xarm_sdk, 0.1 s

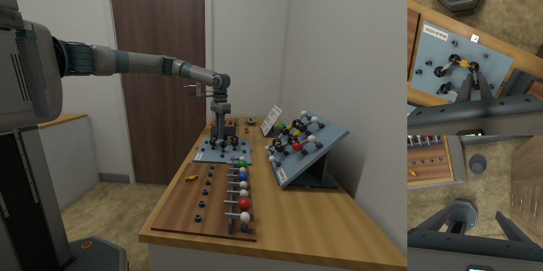R 453 -172 288, 0 0 -100, 0 -100 0, 128. L 513 594 51, -1 -1 -100, -71 70 0, 19. Base. Camera 834 -285 337, -40 87 -29, 91 42 -2
right.set_servo_cartesian([452.8, -171.7, 288.0, 179.9, 0.1, -0.1])
right.set_gripper_position(850)
left.set_servo_cartesian([513.5, 594.3, 51.2, 179.8, -0.8, -134.5])
left.set_gripper_position(128)
base.move(0.0, 0.0, 0.0)

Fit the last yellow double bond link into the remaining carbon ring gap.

right.set_servo_cartesian([452.7, -171.8, 288.1, 179.9, 0.2, -0.1])
left.set_servo_cartesian([513.7, 592.2, 70.7, 179.8, -0.7, -134.5])
base.move(0.1, 0.0, 0.0)
